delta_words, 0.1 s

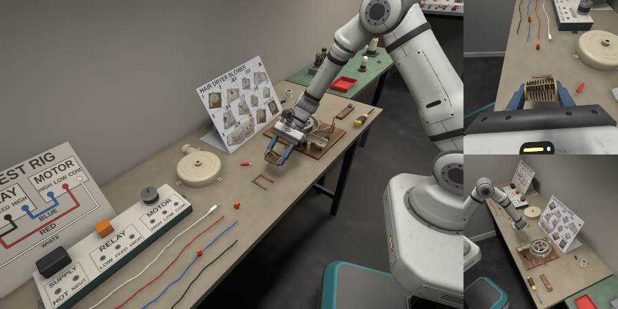R 104 611 697, -57 65 -50, -71 -8 70, 54. Base. Camera 701, -5 64 77, 100 8 0

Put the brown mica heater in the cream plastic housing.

R right 39 up 12 away 34 tipnear 1 tipright 1 close 7 B500500500
